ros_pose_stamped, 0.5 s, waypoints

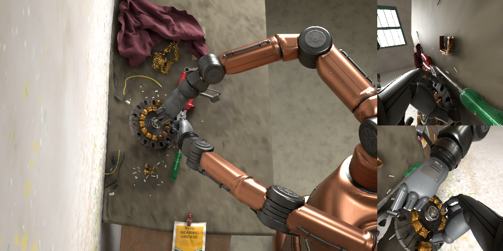R 629 -310 84, 55 -5 -83, 44 86 24, 22, tips 13 16 90, 14 64 91, 6 36 62, -9 34 55. L 603 -278 19, 69 -17 -71, 33 94 10, 34, tips 13 -7 93, 13 -70 93, 6 -36 63, -8 -34 56. Camera 583 485 1803, -2 -41 -91, -100 -1 2
right_pose: {position: {x: 0.6291, y: -0.3097, z: 0.0841}, orientation: {x: 0.257, y: 0.922, z: 0.051, w: 0.284}}
right_gripper: {position: 0.0222}
right_thumb: {thumb_x: 0.0134, thumb_y: 0.0156, thumb_z: 0.0900}
right_index: {index_x: 0.0137, index_y: 0.0643, index_z: 0.0909}
right_middle: {middle_x: 0.0056, middle_y: 0.0364, middle_z: 0.0620}
right_ring: {ring_x: -0.0086, ring_y: 0.0337, ring_z: 0.0550}
left_pose: {position: {x: 0.6029, y: -0.2782, z: 0.0185}, orientation: {x: 0.175, y: 0.907, z: -0.020, w: 0.382}}
left_gripper: {position: 0.0337}
left_thumb: {thumb_x: 0.0132, thumb_y: -0.0071, thumb_z: 0.0926}
left_index: {index_x: 0.0127, index_y: -0.0703, index_z: 0.0930}
left_middle: {middle_x: 0.0056, middle_y: -0.0365, middle_z: 0.0625}
left_ring: {ring_x: -0.0085, ring_y: -0.0338, ring_z: 0.0557}

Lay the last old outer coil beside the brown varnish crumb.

right_pose: {position: {x: 0.6264, y: -0.3336, z: 0.0873}, orientation: {x: 0.410, y: 0.866, z: 0.120, w: 0.259}}
right_gripper: {position: 0.0239}
right_thumb: {thumb_x: 0.0136, thumb_y: 0.0138, thumb_z: 0.0905}
right_index: {index_x: 0.0139, index_y: 0.0651, index_z: 0.0913}
right_middle: {middle_x: 0.0056, middle_y: 0.0364, middle_z: 0.0622}
right_ring: {ring_x: -0.0084, ring_y: 0.0337, ring_z: 0.0553}
left_pose: {position: {x: 0.6059, y: -0.2777, z: 0.0112}, orientation: {x: 0.173, y: 0.908, z: -0.017, w: 0.381}}
left_gripper: {position: 0.0377}
left_thumb: {thumb_x: 0.0159, thumb_y: -0.0062, thumb_z: 0.0926}
left_index: {index_x: 0.0117, index_y: -0.0763, index_z: 0.0959}
left_middle: {middle_x: 0.0056, middle_y: -0.0365, middle_z: 0.0626}
left_ring: {ring_x: -0.0085, ring_y: -0.0338, ring_z: 0.0551}
